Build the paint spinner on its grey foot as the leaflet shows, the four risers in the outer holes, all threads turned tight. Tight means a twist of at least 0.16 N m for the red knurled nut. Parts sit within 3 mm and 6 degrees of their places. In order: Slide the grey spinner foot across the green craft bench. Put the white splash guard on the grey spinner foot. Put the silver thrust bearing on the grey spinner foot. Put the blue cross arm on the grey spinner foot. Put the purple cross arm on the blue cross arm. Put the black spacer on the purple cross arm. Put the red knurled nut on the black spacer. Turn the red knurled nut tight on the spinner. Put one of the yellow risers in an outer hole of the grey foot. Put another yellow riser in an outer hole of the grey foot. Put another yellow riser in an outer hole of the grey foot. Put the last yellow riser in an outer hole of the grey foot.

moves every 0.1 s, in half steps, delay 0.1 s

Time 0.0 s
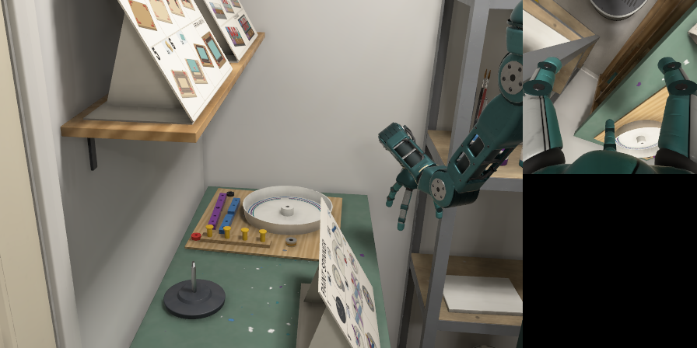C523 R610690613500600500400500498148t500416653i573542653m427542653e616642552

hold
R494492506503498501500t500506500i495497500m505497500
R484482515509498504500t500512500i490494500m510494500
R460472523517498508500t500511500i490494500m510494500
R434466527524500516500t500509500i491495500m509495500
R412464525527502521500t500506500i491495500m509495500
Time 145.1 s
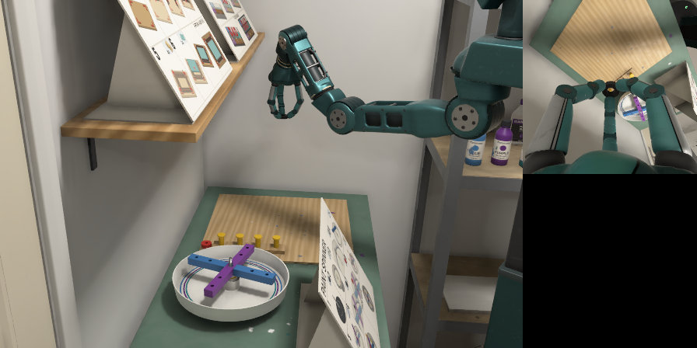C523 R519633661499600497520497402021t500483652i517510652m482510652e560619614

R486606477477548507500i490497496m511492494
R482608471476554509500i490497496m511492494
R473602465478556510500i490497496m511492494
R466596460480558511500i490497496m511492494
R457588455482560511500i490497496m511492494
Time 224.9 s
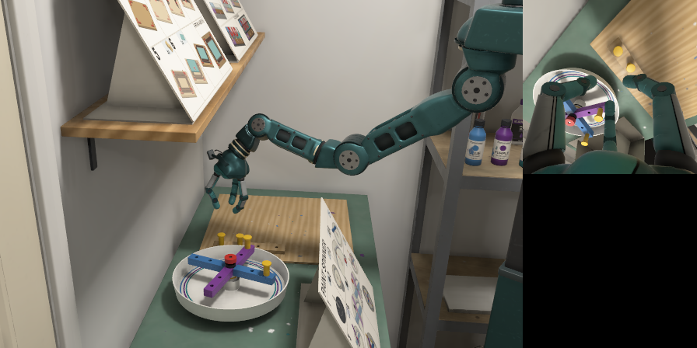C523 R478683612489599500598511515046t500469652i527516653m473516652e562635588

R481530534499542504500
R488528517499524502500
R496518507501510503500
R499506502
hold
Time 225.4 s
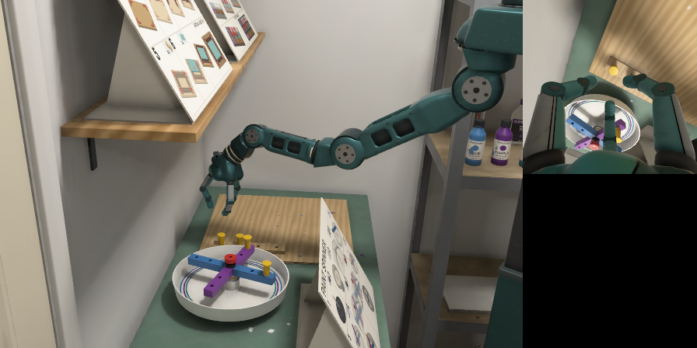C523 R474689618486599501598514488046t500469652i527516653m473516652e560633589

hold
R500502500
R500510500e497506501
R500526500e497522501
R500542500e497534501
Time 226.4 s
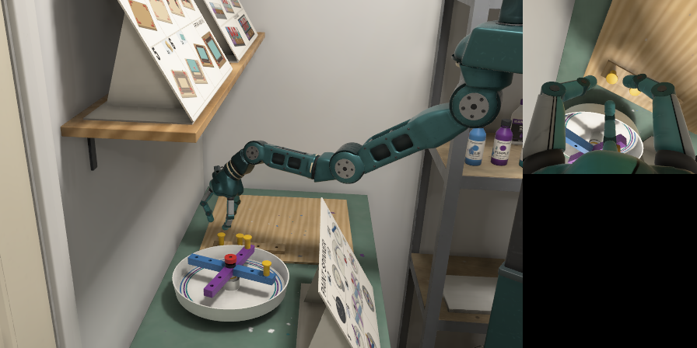C523 R474703618486599502598514488046t500469652i527516653m473516652e560645588

Re500526500
hold
hold
hold
hold
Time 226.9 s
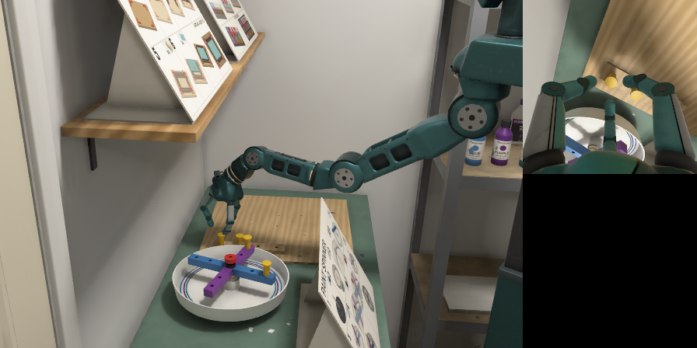C523 R474705618486599502598514488046t500469652i527516653m473516652e560648588

hold
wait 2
R500512500t500505500i495497500m504498500
R498526499
R498538499498500499500i495497500m504498500
R499542502t500505500i495497500m504498500
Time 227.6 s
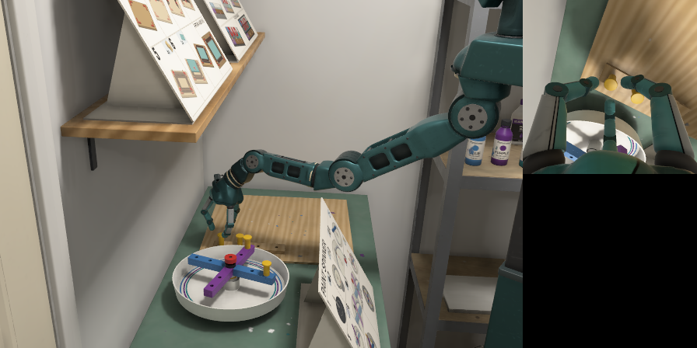C523 R474709618486599501598514488037t500473652i523513653m476514652e560647589

R499534502i495497500m504498500
R500524500t500504500i495497500m504498500
R500512500t500505500i495497500m504498500
Ri495497500m504498500
Rt500505500i495497500m504498500
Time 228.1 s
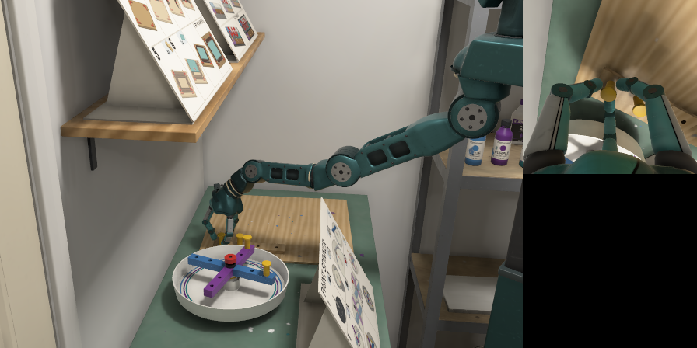C523 R474715618486599501598514488024t500479652i517510653m481511652e558645589

Rt500505500i495497499m504497500
Ri495497499m504497500
Rt500505500i495497500m504497500
Rt500499500i499500500m505497500
Rt500502499i497498498m503498498
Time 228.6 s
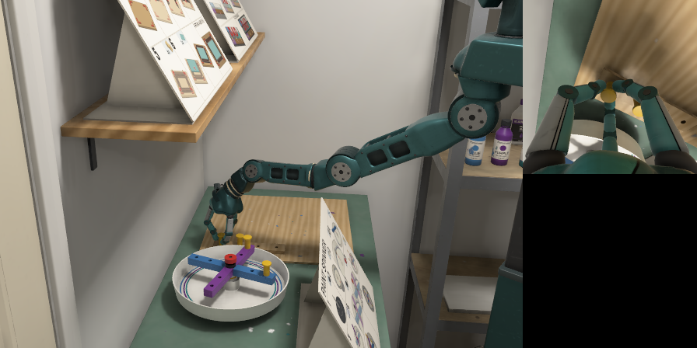C523 R474715618486599501598514488013t500485653i512507653m486508653e558645589

Rt500505497i493496495m507496496
Rt500508497i491495495
Rt500506497m507496496
hold
R498498499
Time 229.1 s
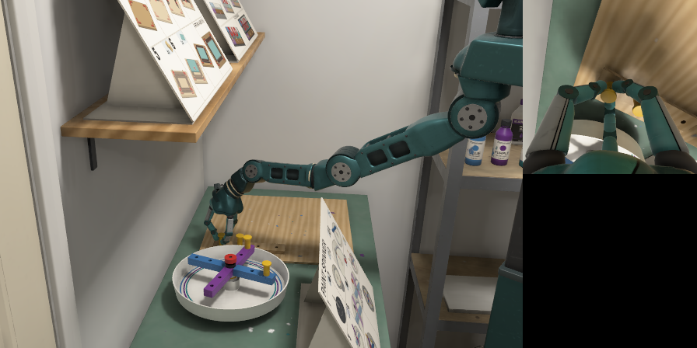C523 R474715618486599501598514488012t500485652i511506652m487508652e558645589

hold
hold
hold
R498484499
R497466497
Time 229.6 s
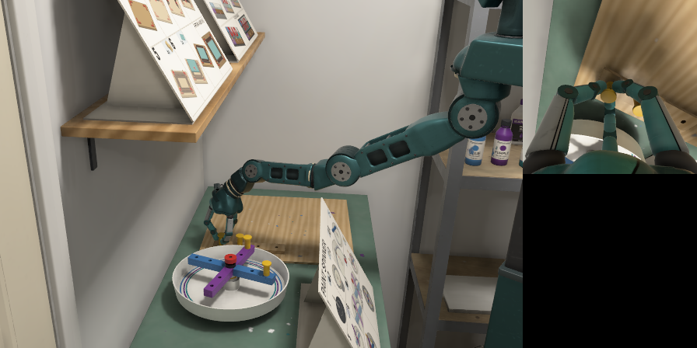C523 R474714618486599501598514488012t500485652i511506652m487508652e558645589

R493446481501496498500
R493438462501490498500t500505498
R487438441499484497500
R483446426499480496500t500506498i491494495m508495496
R478452414499478496500t500505498i492495496m507496496
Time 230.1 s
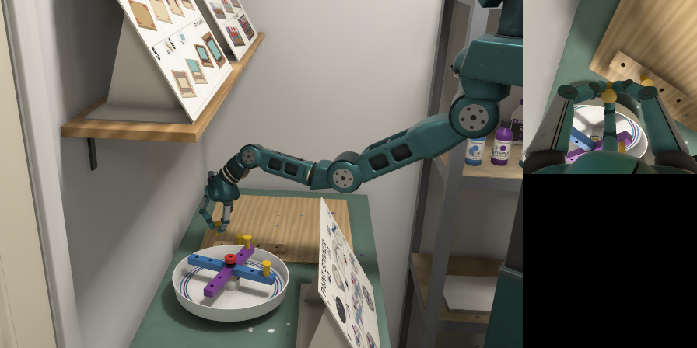C523 R472700609487599500599513496011t500485652i511506652m487508652e559648586

R478460409497478495500
R476468409497476497500
R476474407497476497500
R476478407497476497500
R477482411497476497500
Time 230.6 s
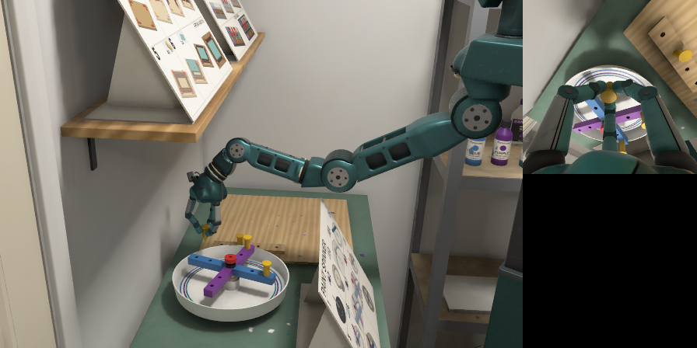C523 R465691585491600496598509517011t500486652i511506652m487508652e553643577

R481490425499480497500
R486496443499486497500
R493500469
R497500489500496500500
hold
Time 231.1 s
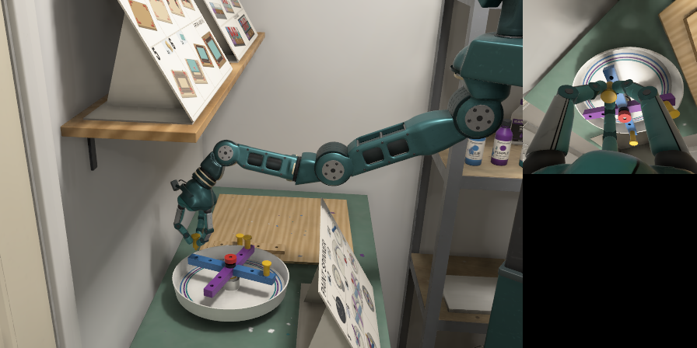C523 R462689570494600494595508530011t500486652i511506652m487508652e547636570

R498500499
hold
hold
hold
hold
R502500501
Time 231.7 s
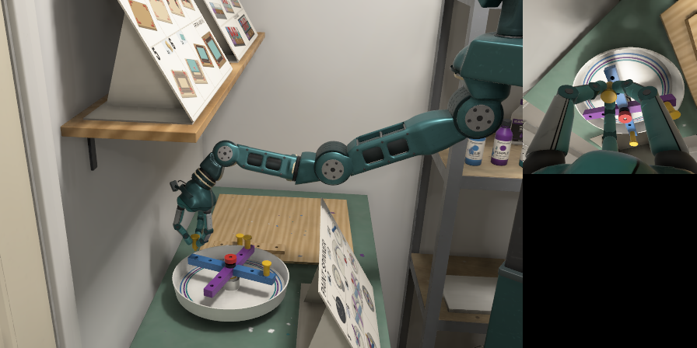C523 R461690569494600494595508531011t500486652i511506652m487508652e547635570

R502502501
R502512501503500499500
R502520501505500497500
R503522499
R502522501503500499500
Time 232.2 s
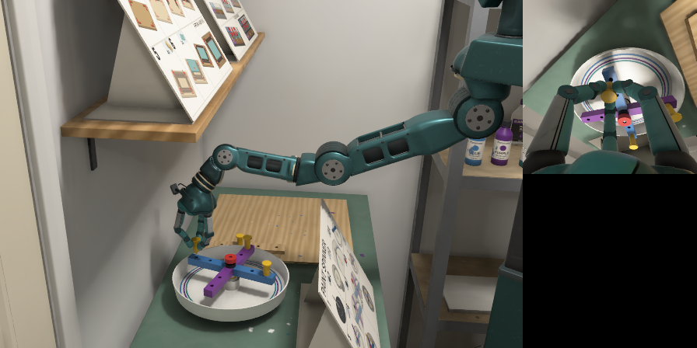C523 R462692569495600496595506531011t500486652i511506652m487508652e547635569

R500520500
R500514500
R500510500
R502508501
R500504500
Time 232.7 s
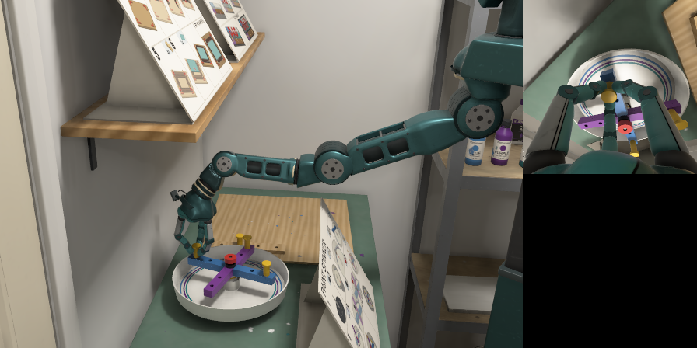C523 R462696569495600497595505531011t500486652i511506652m487508652e547634569

hold
hold
hold
Rt500502499i496497498m504498499
Rt500500499i499500500m501500500
Rt500499500i501500500m499500500
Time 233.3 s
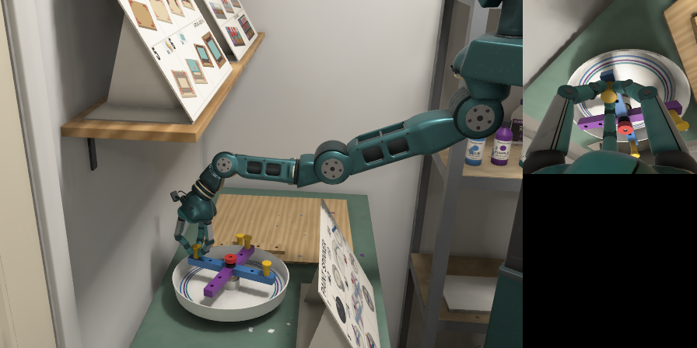C523 R462697569495600497595505531012t500485652i511506652m486508652e547634569

Rt500498500i502501500m499501500
Rt500498500m498501499
Rt500497500i503501500m497502500
Rt500494500i507504500m495503500
hold
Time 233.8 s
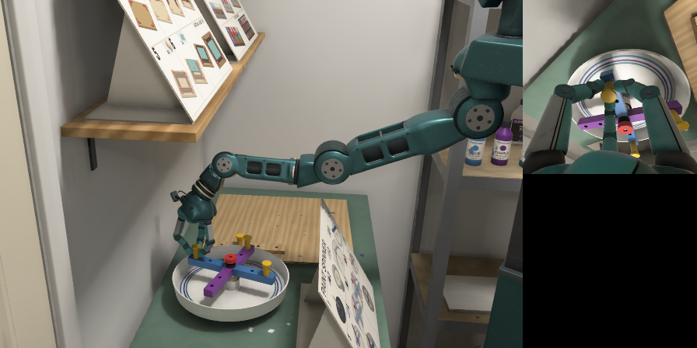C523 R462697569495600497595505531018t500482652i514508653m484509652e547634569

hold
hold
hold
hold
R502484501t500494501i505503500m495503500
R503466505t500491501i507504500m493504500
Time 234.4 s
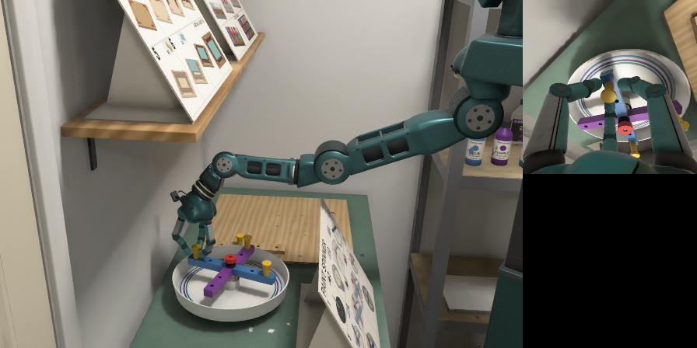C523 R462697569495600497595505531029t500477652i520511653m480511652e547634569

R513454525500504500500i507504500
R526456550501510498500t500496500
R538478573501514496500m498501500
R544500587501516496500
R547520592501516496500
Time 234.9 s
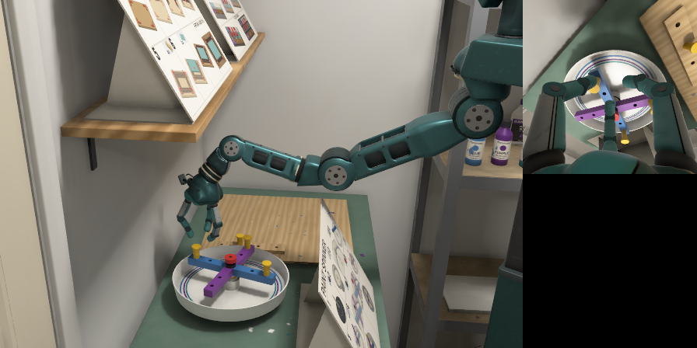C523 R467688579496600498597505525045t500469653i527516653m473515652e551641573

R546530589501516496500
R546536588501516496500
R544538587501516496500
R543540584503516499500
R540542579503514499500
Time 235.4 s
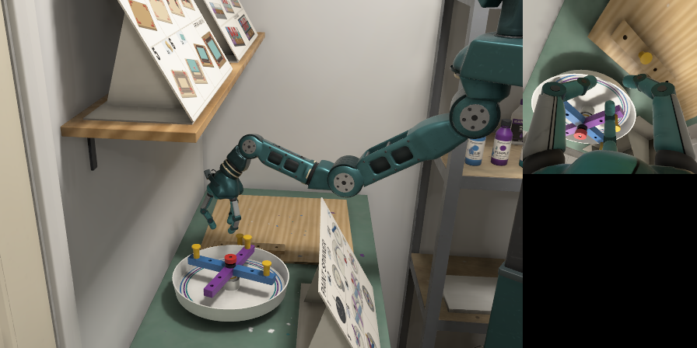C523 R479696602498600499599502510046t500469653i527516653m473516652e559649583

R534540565501512498500
R525532548501508498500
R515520526501506498500
R505510510
hold
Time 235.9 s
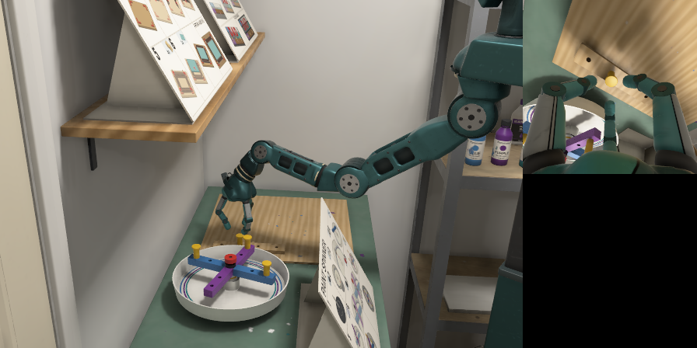C523 R487704617500600500600500501046t500469653i527516653m473516652e564653589

hold
hold
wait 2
R503512499t500506500i495497500m504497500
R503526499
R503536499501498498500t500506500i495497500
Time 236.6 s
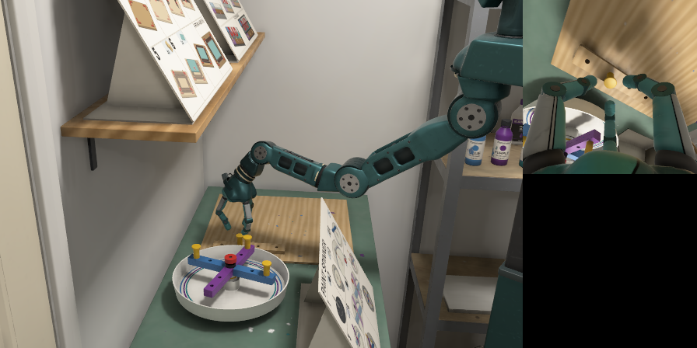C523 R487706618500600500600500500044t500470653i527515653m473515652e564653589

R501538498t500506500i495497500m504497500
R501534498t500506500i495497500m504497500
R500524500t500506500i495497500m504497500
R500512500t500506500i495497500m505497500
Rt500506500i495497500m504497500
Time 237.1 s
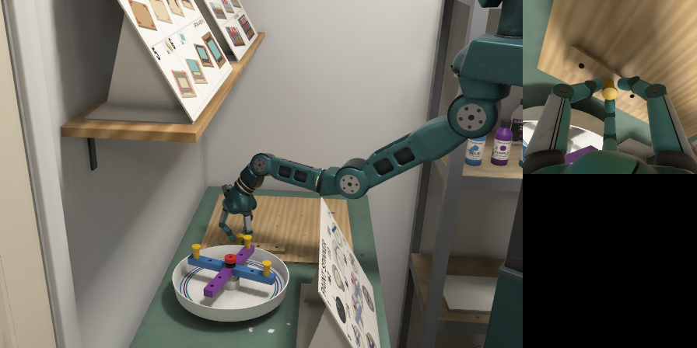C523 R488714617501600500600499501026t500480653i519511653m480512653e564653589

Rt500506500i495497500m505497500
Rt500506500i495497500m505497500
Rt500506500i495497500m505497500
Rt500501499i499499499m505497500
R502500501t500504498i495497497m503498498
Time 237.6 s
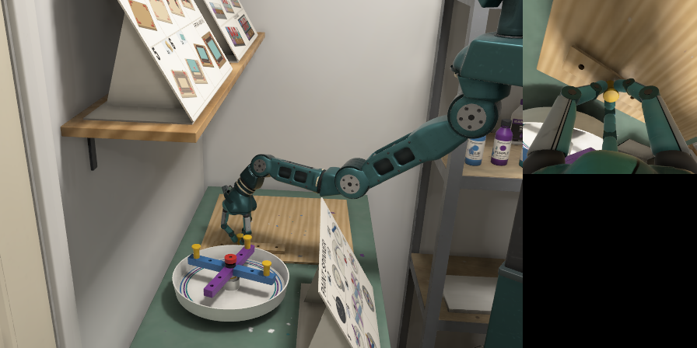C523 R488715617500600500600500501013t500487654i514508654m486508653e565653589

Rt500507496i491495495m507496496
Rt500509496i490494495m508496495
hold
R500496500
R500482500t500507497
